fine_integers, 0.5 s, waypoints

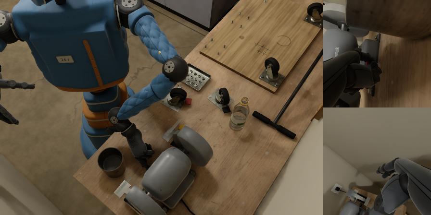R 452 -109 420, 36 85 -38, 85 -46 -24, 96, tips 17 -13 122, 29 106 124, 6 107 125, -18 107 121. L 512 253 23, 2 57 -82, -99 -9 -9, 0, tips 35 -77 94, 29 -109 121, 6 -40 65, -13 -37 59. Camera 984 313 1189, -51 1 -86, 11 99 -5
45173,-10937,42041,-19160,-9420,-10805,9600,1684,-1268,12194,2905,10594,12350,560,10698,12462,-1797,10677,12109,51244,25331,2302,-19601,17380,5268,0,3495,-7724,9415,2942,-10898,12090,560,-4009,6460,-1301,-3742,5929

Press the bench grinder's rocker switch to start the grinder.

45160,-10933,42051,-19157,-9434,-10815,9600,1682,-1267,12195,2905,10594,12350,560,10697,12462,-1797,10676,12109,50435,24503,2894,-19662,17317,5267,0,3519,-7770,9355,2974,-11064,12059,560,-4016,6533,-1315,-3738,5971
